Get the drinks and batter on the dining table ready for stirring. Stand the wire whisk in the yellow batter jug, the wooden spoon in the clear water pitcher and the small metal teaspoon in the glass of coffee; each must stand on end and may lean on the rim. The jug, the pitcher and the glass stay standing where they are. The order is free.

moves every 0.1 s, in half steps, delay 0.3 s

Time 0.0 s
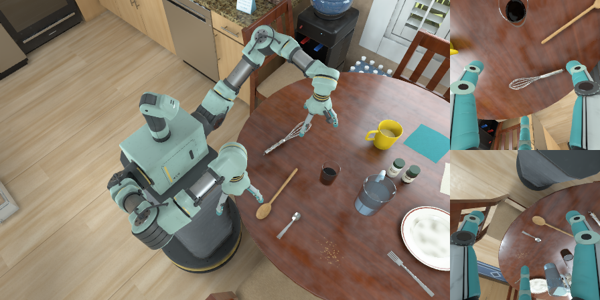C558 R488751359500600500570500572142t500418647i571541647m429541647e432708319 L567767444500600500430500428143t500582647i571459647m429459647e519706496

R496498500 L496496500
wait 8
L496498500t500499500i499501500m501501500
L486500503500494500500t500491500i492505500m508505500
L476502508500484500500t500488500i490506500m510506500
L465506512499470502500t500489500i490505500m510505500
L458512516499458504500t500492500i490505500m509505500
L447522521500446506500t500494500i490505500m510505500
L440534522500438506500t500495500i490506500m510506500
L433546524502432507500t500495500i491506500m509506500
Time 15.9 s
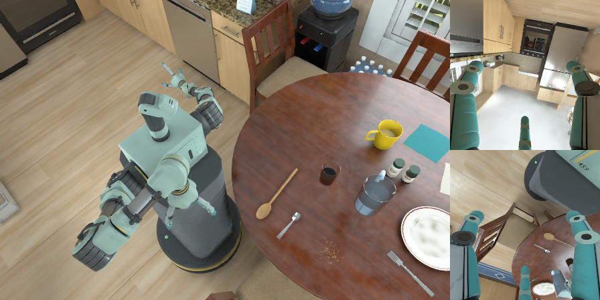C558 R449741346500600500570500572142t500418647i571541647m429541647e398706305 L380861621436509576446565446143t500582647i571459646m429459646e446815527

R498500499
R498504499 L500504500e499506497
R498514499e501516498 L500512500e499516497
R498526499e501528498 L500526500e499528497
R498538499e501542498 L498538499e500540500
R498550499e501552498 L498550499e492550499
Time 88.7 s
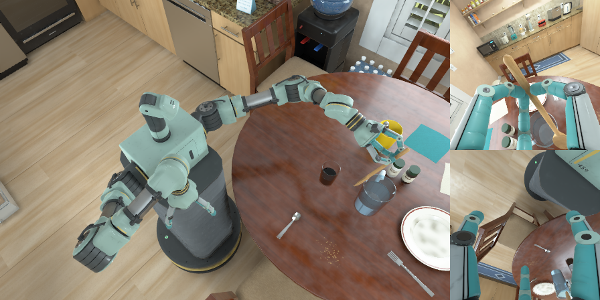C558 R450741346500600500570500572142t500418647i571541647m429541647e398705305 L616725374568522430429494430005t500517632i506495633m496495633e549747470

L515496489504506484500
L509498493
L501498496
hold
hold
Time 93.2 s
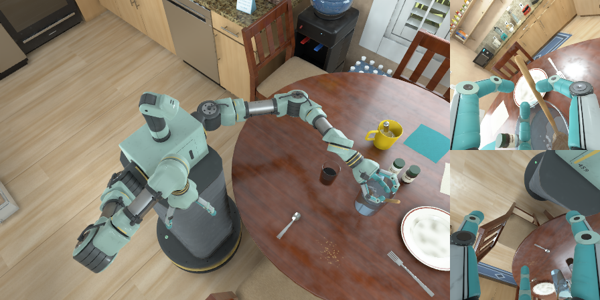C558 R450741346500600500570500572142t500418647i571541647m429541647e398705304 L619772366565530430424522439039t500527633i523486633m477486632e550765470

L377504519545532506500
L376514506553538507500
L377524492557542509500
L379532482558544509500
L378540473558544509500
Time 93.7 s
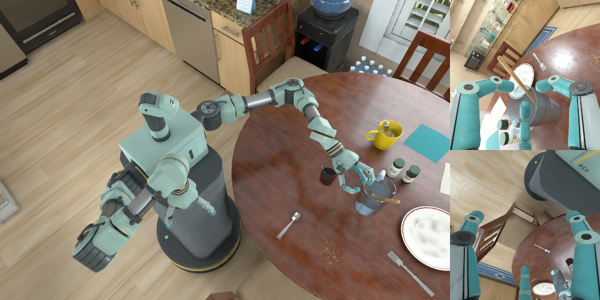C558 R449741346500600500570500572142t500418647i571541647m429541647e398705304 L596772372554546430416531456039t500527633i523486633m477487632e547759481

L378548466557544509500
L378556462557544509500
L380564456554544510500
L384572451554546510500
L389578449554546510500
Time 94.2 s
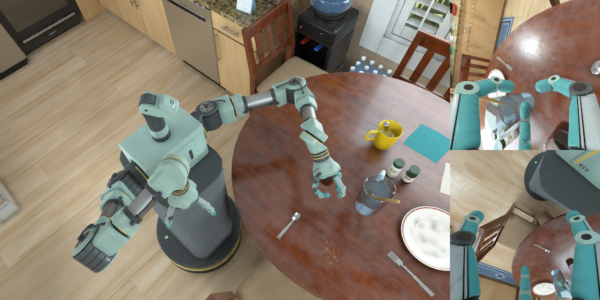C558 R449741346500600500570500572142t500418647i571541647m429541647e398705304 L572782367530575441406535497039t500527633i523486633m477487632e549751471

L393584449553546507500
L400586449553546507500
L405588451551548507500
L415586455551546507500
L425582461545542504500
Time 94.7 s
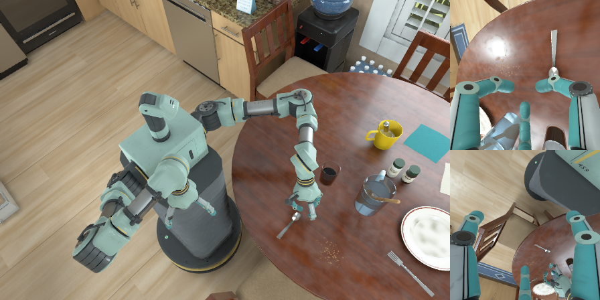C558 R449741346500600500570500572142t500418647i571541647m429541647e398705304 L549799357510594467410523538039t500527633i523486633m477487632e550747447

L437576468539536504500
L451568477527526502500
L463558484516518502500
L475544493
L484530498
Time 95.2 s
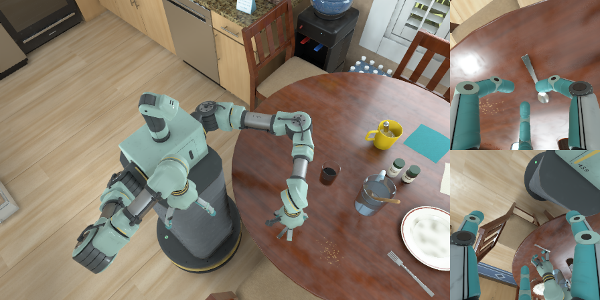C558 R449741345500600500570500572142t500418647i571541647m429541647e398705304 L534816350501600496425503566039t500527633i523486633m477487632e545748422

L493516502
L496506500500500500500
hold
hold
hold
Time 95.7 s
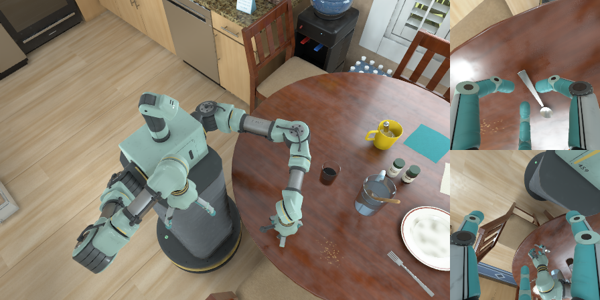C558 R449741346500600500570500572142t500418647i571541647m429541647e398705304 L531823349500600500428500569039t500527633i523486633m477487632e544752418

hold
hold
L500498504
hold
hold
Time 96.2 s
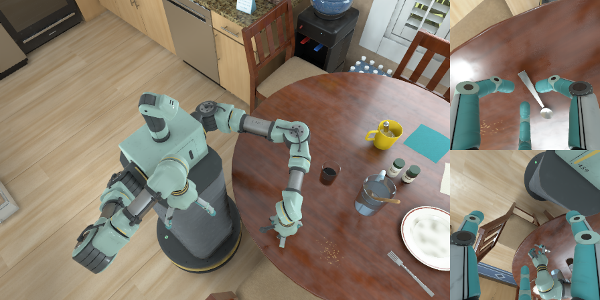C558 R449741345500600500570500572142t500418647i571541647m429541647e398705304 L531823349500600500428500569039t500527633i523486633m477487632e544752417

hold
L499498502
hold
hold
L499500502
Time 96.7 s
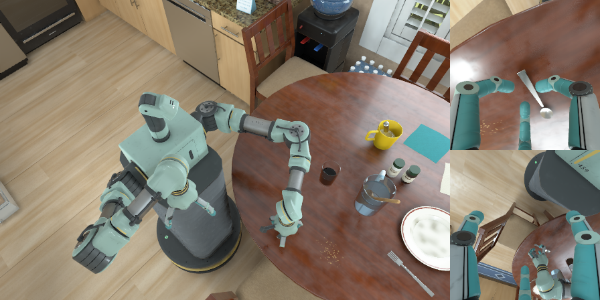C558 R449741345500600500570500572142t500418647i571541647m429541647e398705304 L531823349500600500428500569039t500527633i523486633m477487632e544752418

L499504502
L501508503
L499510502
L499510502
L499510502501502498500
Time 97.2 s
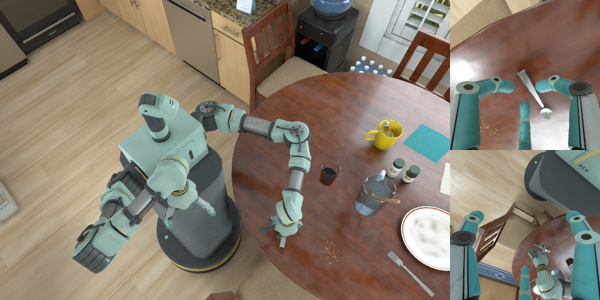C558 R449741345500600500570500572142t500418647i571541647m429541647e398705304 L532824349500600500428500569039t500527633i523486633m477487632e544752418

L499510502
L499512502
L497512501500500500500
L497512501
L497512501
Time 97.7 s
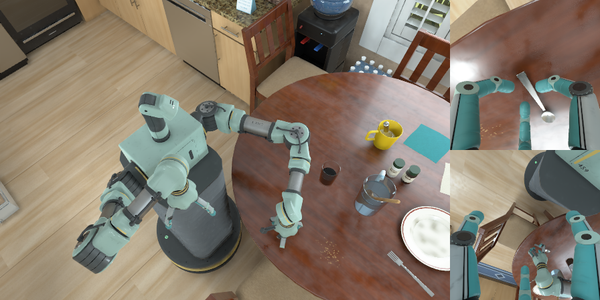C558 R449741345500600500570500572142t500418647i571541647m429541647e398705304 L532827349501600500428500570039t500527633i523486633m477487632e544754417

L499512502
L499510502
L499510502
L499510502
L499498502
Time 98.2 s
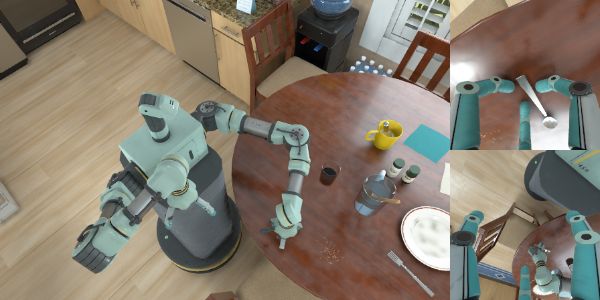C558 R449741345500600500570500572142t500418647i571541647m429541647e398705304 L532830349500600500428500569039t500527633i523486633m477487632e544756417

hold
Li501500501m500500501
hold
Li501500501
hold
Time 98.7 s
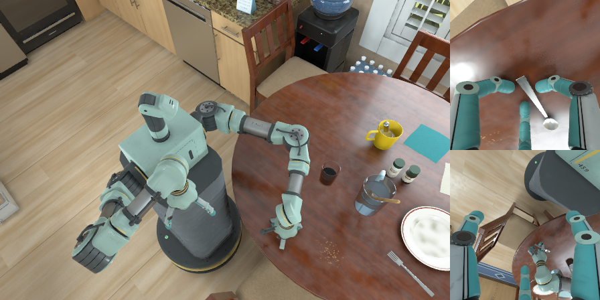C558 R449741345500600500570500572142t500418647i571541647m429541647e398705304 L532830349500600500428500569038t500527632i523487632m477487632e544756417

L497498503t500497500i498501500m502501500
Lt500489500i491505500m509505500
L499500504t500488500i490506500m510506500
L499502502t500490500i490506500m510506500
Lt500493500i496502500m504503500
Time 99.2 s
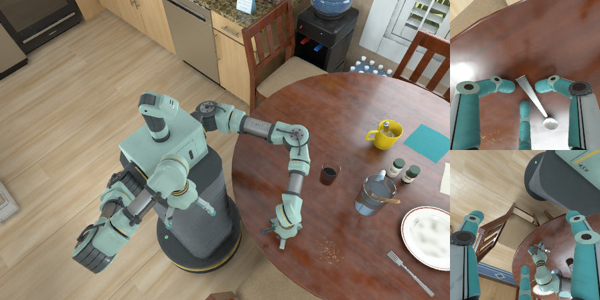C558 R449741345500600500570500572142t500418647i571541647m429541647e398705304 L532830349500600500428500569032t500523633i521488632m479488633e544756417

Lt500504500i496503500m500500499
L499504502t500502499i499502499m502502499
Lt500500498i496504497m505504497
Lt500497498i496503497
hold
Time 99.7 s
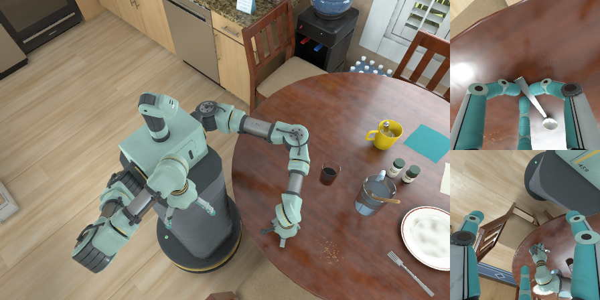C558 R449741346500600500570500572142t500418647i571541647m429541647e398705304 L532830349500600500428500569017t500518633i513492633m487492632e544756417

Lt500497499
hold
L499502504i499503499m502503498
hold
hold
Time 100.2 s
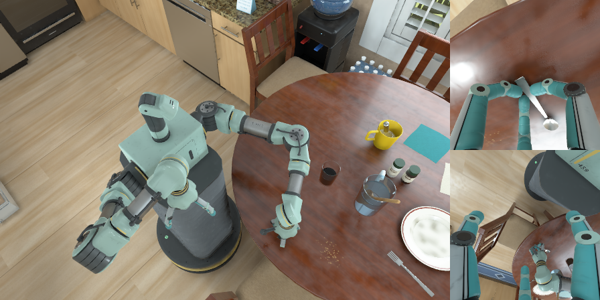C558 R449741345500600500570500572142t500418647i571541647m429541647e398705304 L532830349500600500428500569013t500518632i510492631m490493632e544756417

L499492502
L499486504t500496499i498504498m503505498
L499472502t500495498i497505497m504505497
L499458504
L502444505
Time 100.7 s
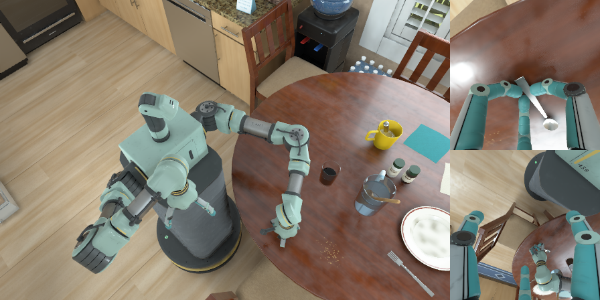C558 R449741345500600500570500572142t500418647i571541647m429541647e398705304 L532829349500600500428500569012t500518632i510493631m490493631e544756417

L503432510t500494497i498504499m502505498
L508422512i497503498m503503498
L511416515
L516414519
L519414522t500494497i497506498m502501499
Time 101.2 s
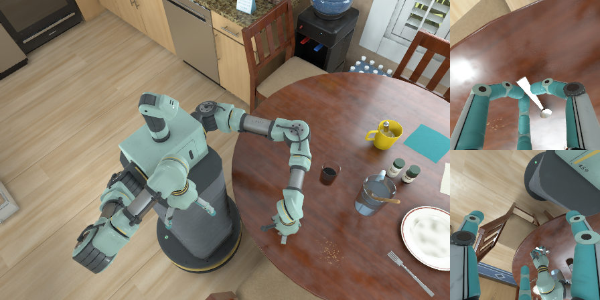C558 R449741345500600500570500572142t500418647i571541647m429541647e398705304 L533819350500600500428500569008t500517633i508493630m493496630e544749419

L522416526
L525418529
L528418532500498500500
L531418536499494502500
L539416545496484505500
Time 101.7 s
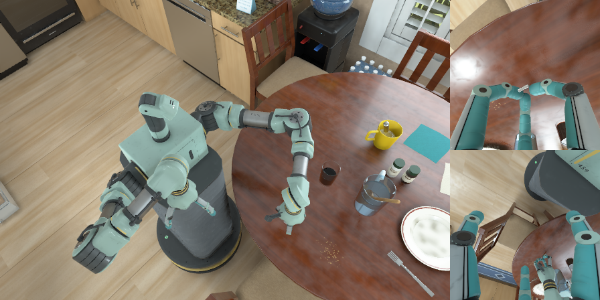C558 R449741345500600500570500572142t500418647i571541647m429541647e398705304 L537802354500600500428500569007t500516633i507492631m494497629e544738425

L547418552493474506500
L556420562491464507500
L562426568490460509500
L567434577488458510500
L572440581488460510500
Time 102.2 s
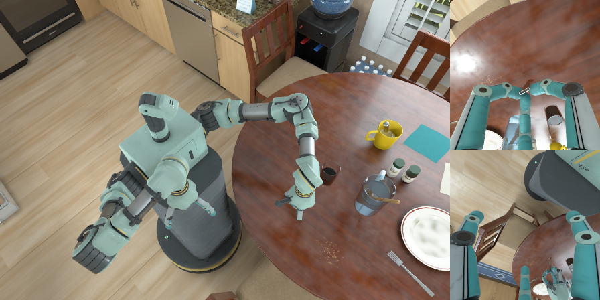C558 R449741345500600500570500572142t500418647i571541647m429541647e398705304 L546786363498600496420500560007t500516633i507492631m494497629e544730436

L573446584488460510500
L574452586488460508500
L573460588488460508500
L575466589488462510500
L575470591488460510500
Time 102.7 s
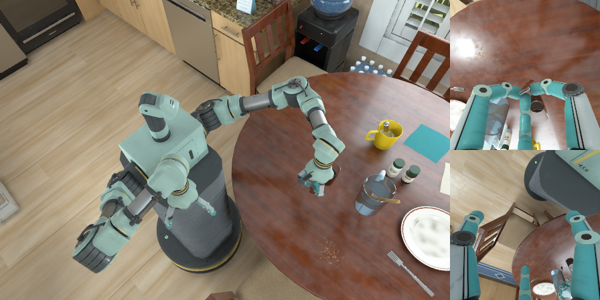C558 R449741346500600500570500572142t500418647i571541647m429541647e398705304 L560774379493599486406498535007t500516633i507492631m494497629e546729454

L574476592488460510500
L567482588488462510500
L559488580488466510500
L547494567491472507500
L537496555494480504500
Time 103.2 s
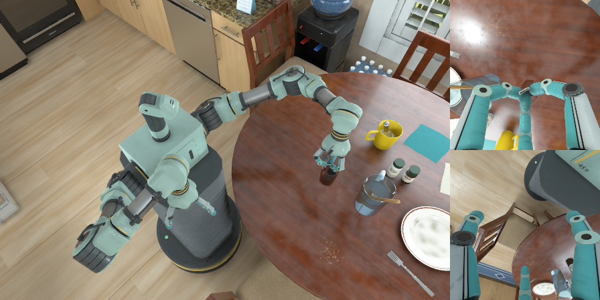C558 R449741346500600500570500572142t500418647i571541647m429541647e398705304 L576768397491596475401493508007t500516633i507492631m494497629e545731469

L525498542497488503500
L516500530497492501500
hold
hold
hold
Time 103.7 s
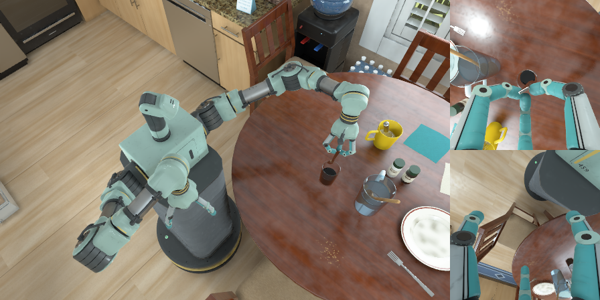C558 R449741346500600500570500572142t500418647i571541647m429541647e398705304 L584768408491595469401489495007t500516633i507492631m494497629e544734477

hold
hold
hold
L496496500
L494496500
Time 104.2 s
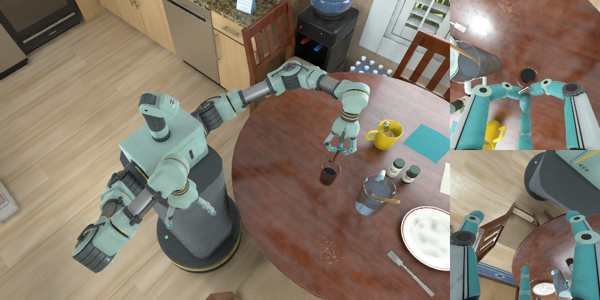C558 R449741346500600500570500572142t500418647i571541647m429541647e398705304 L585769409491594468401489493007t500516633i507492631m494497629e544734477

hold
hold
hold
L496506499498504499500
L497518497497508497500
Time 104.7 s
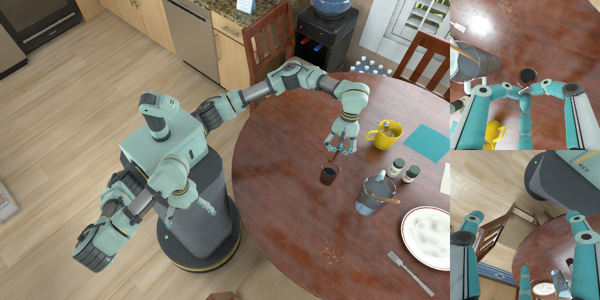C558 R449741346500600500570500572142t500418647i571541647m429541647e398705304 L584769409491595468401489493006t500516633i507492631m494497629e544734477

L498530495495516496500
L498540493493522495500
L497552492495520496500
L498566495501512496500
L497574497505506498500
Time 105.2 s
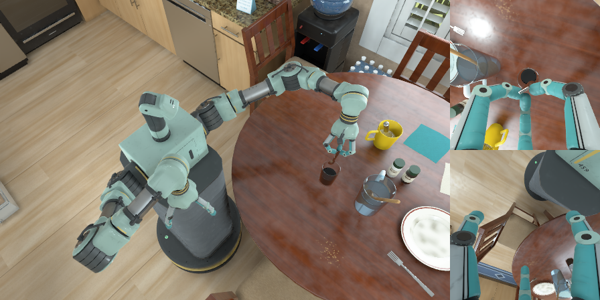C558 R449741346500600500570500572142t500418647i571541647m429541647e398705304 L584773408491594467400490501006t500516633i507492631m494497629e545737478

L497578497509502499500
L496574499508500501500
L494566498508500501500
L496554499508500501500
L496542499506500500500
